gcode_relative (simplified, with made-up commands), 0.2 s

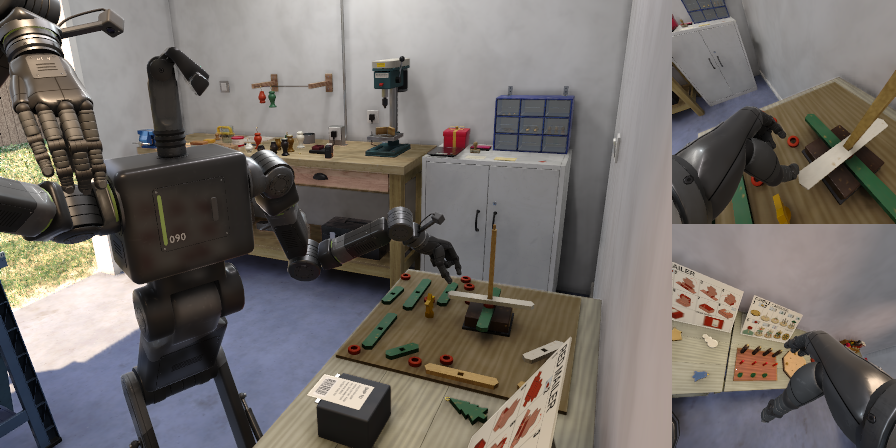R 438 -262 603, 0 0 -100, 100 0 0, 96, tips 15 -12 123, 21 106 124, 4 106 125, -13 107 122, -28 104 102. L 231 655 114, 48 15 -86, 30 -95 0, 30, tips 15 -16 124, 15 -77 126, 6 -44 74, -10 -41 65, -21 -39 58. Base. Camera 1117 -381 739, -77 55 -33, 60 80 -4

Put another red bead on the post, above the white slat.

T1 G91 G1 X-0.4 Y-0.1 Z0.1
T2 G91 G1 X-31.7 Y-2.6 Z-16.7 A0.0 B0.3 C-2.7 S29.8
